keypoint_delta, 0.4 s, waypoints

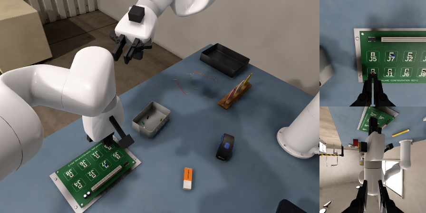R -66 307 480, -30 26 -92, 95 0 -31, 22. L -108 513 350, 0 100 0, -69 0 -72, 3. Camera 572, 7 72 69, 100 -9 0

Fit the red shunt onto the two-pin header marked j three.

R501501500499500501499500501 L500502500503500503497500497
